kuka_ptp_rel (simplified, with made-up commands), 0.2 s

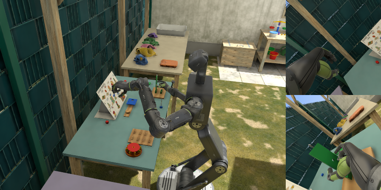R joints -7 19 45 76 131 -13 -24, 412 -652 118, 100 3 0, 3 -100 1, 37, tips 15 11 113, 15 82 114, 6 44 70, -10 41 60, -22 40 56. L joints 98 60 -66 115 63 -67 39, 535 210 476, 46 -6 -88, -84 29 -46, 27, tips 15 -26 124, 24 -68 126, 6 -68 125, -9 -40 66, -21 -39 60. Torso joints 464. Base. Camera 93 1485 1282, 18 -84 -52, -97 -22 2

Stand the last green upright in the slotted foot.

R: PTP_REL {A1 -4.55, A2 0.68, A3 1.16, A4 3.09, A5 2.17, A6 -0.08, A7 0.59}
R: SET_thumb({thumb_x 0.1, thumb_y 0.1, thumb_z -1.0})
R: SET_index({index_x 0.0, index_y -0.1, index_z -0.9})
R: SET_middle({middle_x 0.0, middle_y 0.0, middle_z 1.3})
R: SET_ring({ring_x 0.0, ring_y -0.5, ring_z 4.2})
R: SET_little({little_x 0.4, little_y -0.1, little_z 1.7})
L: GRIP(27.1)
